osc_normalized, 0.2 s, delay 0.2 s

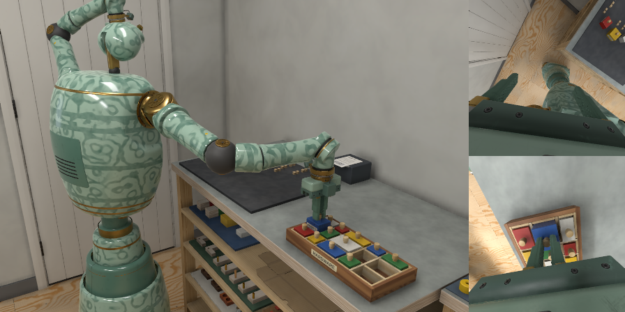R 220 -722 83, -2 -1 -100, 94 -35 -1, 14. L 286 239 485, 10 0 -100, 0 -100 0, 110. Base. Camera -803 -1235 680, 73 59 -34, 63 -78 -1

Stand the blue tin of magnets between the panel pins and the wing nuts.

[-0.003, 0.000, -0.034, 0.000, 0.000, 0.000, 0.99, 0.000, 0.000, 0.000, 0.000, 0.000, 0.000, -1.00, 0.000, 0.000, 0.000]
